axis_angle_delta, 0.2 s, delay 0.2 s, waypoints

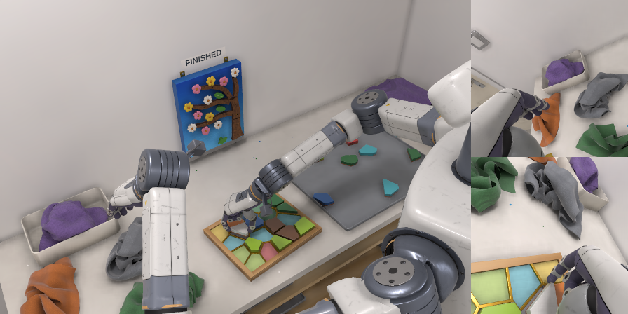R 573 -19 44, 0 0 -100, 86 51 0, 32, tips 15 15 124, 16 77 125, 7 45 63, -10 42 56, -22 42 51. L 564 284 358, 0 0 -100, -100 0 0, 96, tips 15 12 123, 21 -106 124, 4 -106 125, -12 -107 122, -28 -104 102. Base. Camera 13 650 1028, 49 -59 -63, -79 -61 -5

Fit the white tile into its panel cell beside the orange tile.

right position: 0.1 0.0 -0.9; rotation: 0.58 -0.81 -0.02 0.3; gripper: 3.1; thumb: 0.0 -0.1 0.0; index: 0.0 0.1 0.0; middle: 0.0 0.0 0.0; ring: 0.0 -0.1 0.0; little: 0.1 0.0 0.0
left position: 0.0 0.0 0.0
base: 0.0 0.0 0.0
